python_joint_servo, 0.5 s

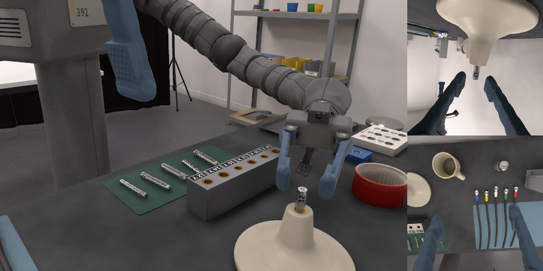R joints 90 -11 70 98 31 142 58, 449 -511 273, 0 0 -100, -37 -93 0, 124. L joints 56 0 -66 50 -61 55 -105, 593 -250 118, -4 -99 -14, 100 -4 0, 36. Camera 598 -641 325, -32 87 -37, 94 35 1
right.servo_j([1.570, -0.190, 1.215, 1.711, 0.547, 2.485, 1.012])
right.gripper.move(0.124)
left.servo_j([0.983, -0.006, -1.145, 0.867, -1.065, 0.968, -1.834])
left.gripper.move(0.036)

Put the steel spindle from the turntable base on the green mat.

left.servo_j([0.978, -0.059, -1.141, 0.789, -1.063, 0.979, -1.880])
